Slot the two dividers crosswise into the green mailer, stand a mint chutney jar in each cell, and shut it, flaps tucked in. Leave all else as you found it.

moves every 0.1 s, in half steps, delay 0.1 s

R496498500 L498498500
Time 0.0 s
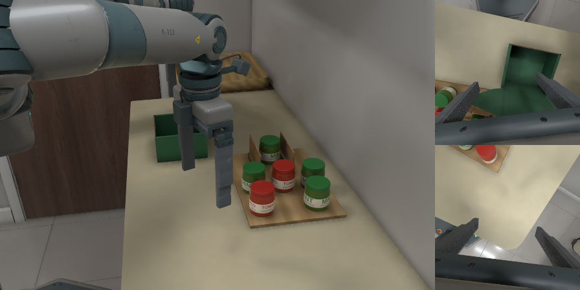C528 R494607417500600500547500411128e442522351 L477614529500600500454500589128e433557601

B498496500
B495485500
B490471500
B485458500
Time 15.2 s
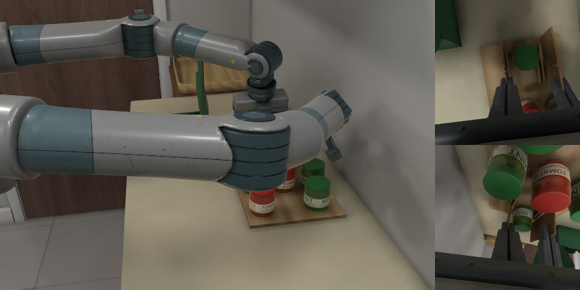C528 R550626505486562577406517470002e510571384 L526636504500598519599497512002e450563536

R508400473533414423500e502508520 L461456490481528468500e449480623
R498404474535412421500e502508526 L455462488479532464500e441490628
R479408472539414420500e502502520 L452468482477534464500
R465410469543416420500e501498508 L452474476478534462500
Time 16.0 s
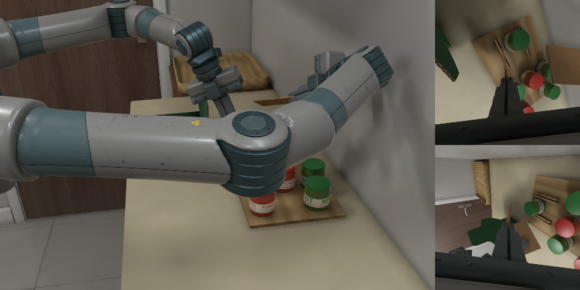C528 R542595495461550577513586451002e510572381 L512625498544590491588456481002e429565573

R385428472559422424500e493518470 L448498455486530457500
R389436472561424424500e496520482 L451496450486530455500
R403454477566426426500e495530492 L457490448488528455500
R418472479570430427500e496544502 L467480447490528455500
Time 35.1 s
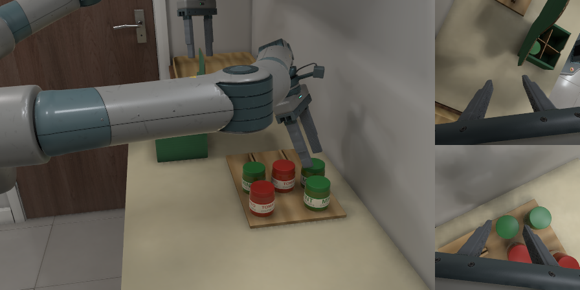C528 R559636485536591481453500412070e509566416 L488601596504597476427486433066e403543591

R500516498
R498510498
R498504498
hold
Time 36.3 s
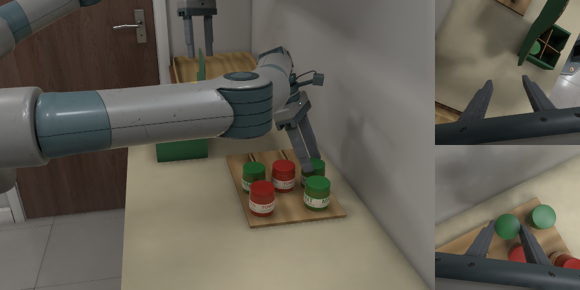C528 R559639485536591481453500412054e509568416 L488601596504597476427486433066e403543591

hold
hold
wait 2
R498466498
R496430500
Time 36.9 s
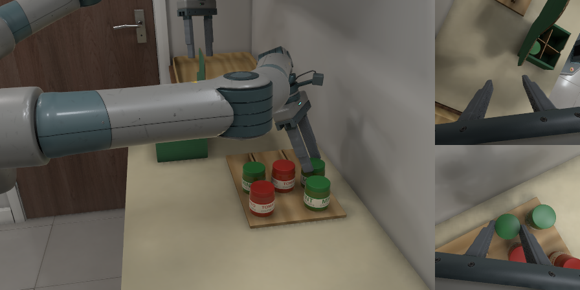C528 R559638485536591481453500412054e509568417 L489601596504597476427486433066e403543591

R491390517502498500500
R477372534e489434533
R444388541500496500500
R409416538
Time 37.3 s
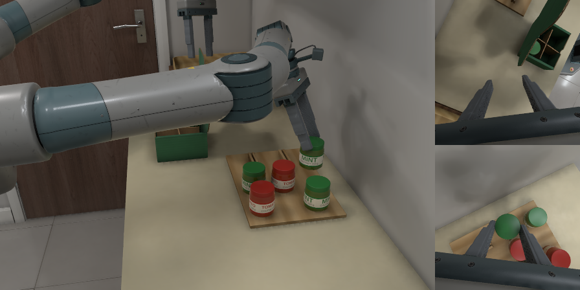C528 R556619489536592482454500411054e508557419 L488601596504597476427486433066e403543591

R376452527
R357472519500502500500e495472509
R344486512e491454511
R338490511e484436524
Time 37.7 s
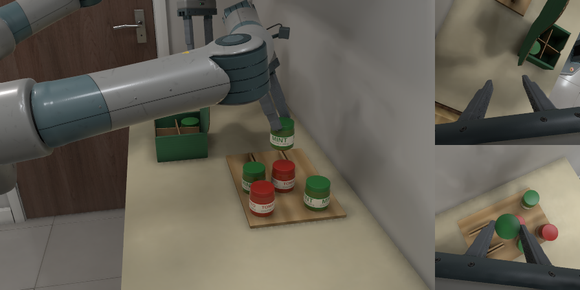C528 R534613494537591482454501411054e507551421 L489601596504597476427486433066e403543591

R336490511e479434532
R336490511500502502500e474436543
R341492516500504502500e469446557
R342494524e459442574
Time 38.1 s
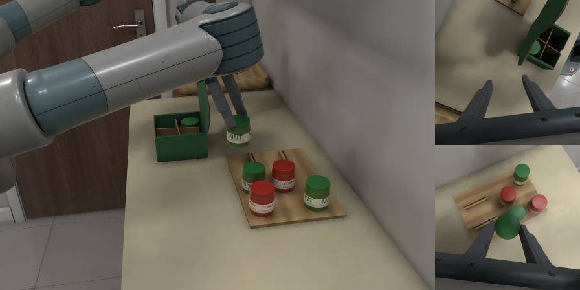C528 R506612496536591482453501411054e503540427 L488601596504597476427486433066e403543591

R349496544500506502500e449454597
R359500567500508500500e442474614
R386506597500512500500e435502628
R419512622500514500500e428520635
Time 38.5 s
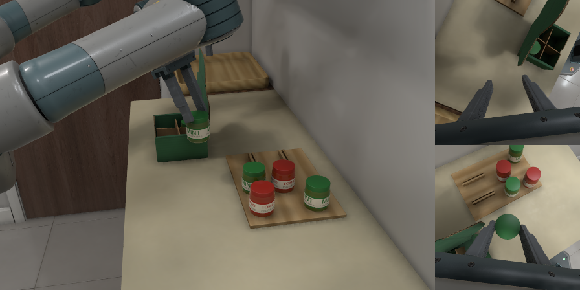C528 R482612507535591479450500414054e493534445 L488601596504597476427486433066e403543591

R458518638500514502500e424536633
R489520644502514500500e423544622
R509518626502512500500e429546603
R517514599504510498500
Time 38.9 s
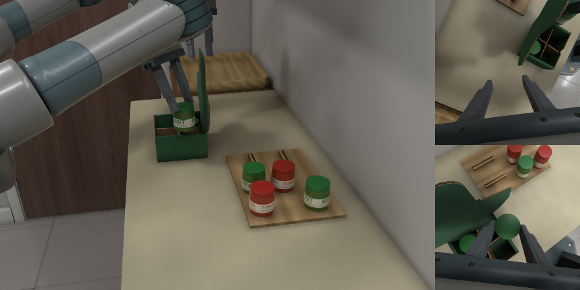C528 R478615531532591476442499419054e480540466 L488601597504597476427486433066e403543591

R515508559
hold
hold
R502496498500500500500
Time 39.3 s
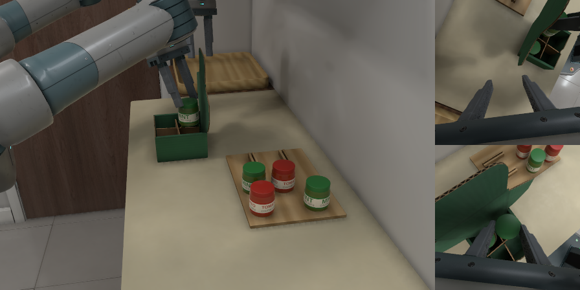C528 R480617538532592476440500420054e476543472 L488601596504597476427486433066e403543591

hold
hold
hold
R501508494
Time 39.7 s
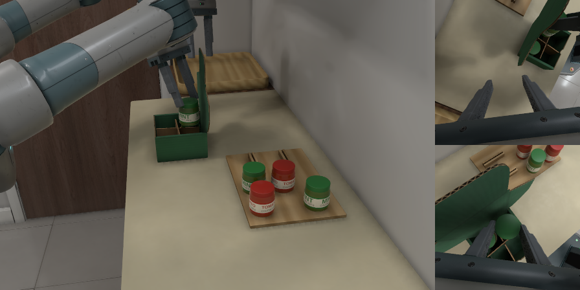C528 R480617539532592476440500420054e475543472 L488601596504597476427486433066e403543591

R505520491
R505538491
R502550496
R493552507
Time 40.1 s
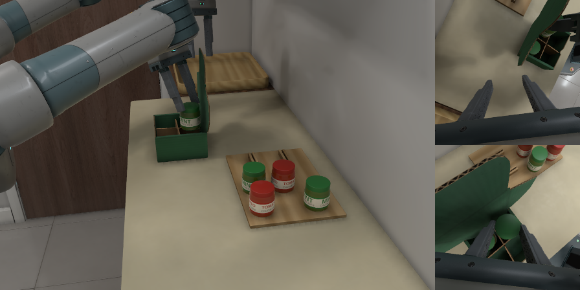C528 R481623538532591476440500420054e477546472 L488601596504597476427486433066e403543591

R486550517
R485540515500500498500
R493534507
R507530491e502518500
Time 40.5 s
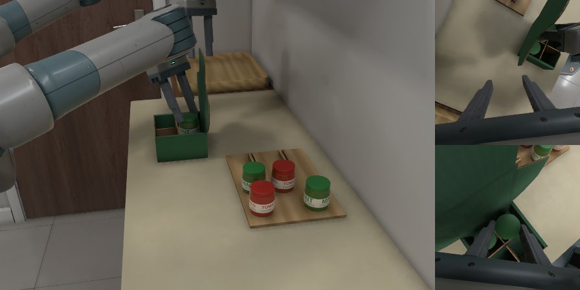C528 R479631541533591475440500420054e474552475 L488601597504597476427486433066e403543591

R516530482e511520493
R516534482e511520491
R509536489e504526500
R504530496e498524504
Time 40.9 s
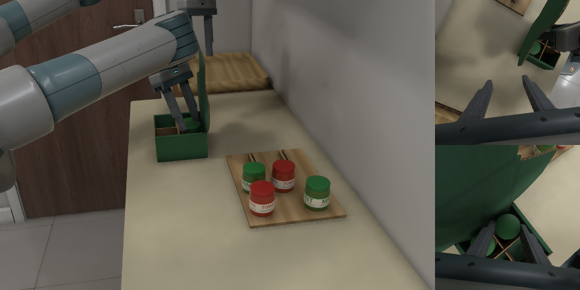C528 R482637538533591475440500420054e476555474 L489601596504597476427486433066e403543591

R500520498e496518504
R498510498
R498504496500500500510
R498502496500500500504
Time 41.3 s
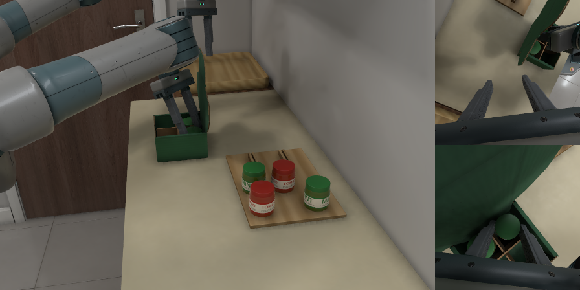C528 R482640539533591475440500420063e476557474 L488601596504597476427486433066e403543591

hold
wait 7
R500496496
hold
hold
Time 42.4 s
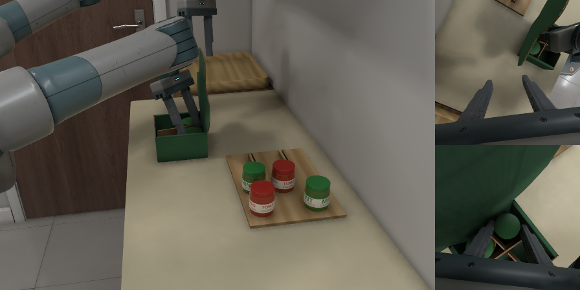C528 R482641539533591475440500420058e476557474 L488601596504597476427486433066e403543591

R500468496
R499438492500498502500
R500410474501486506500
R499404450497470512500e541434444
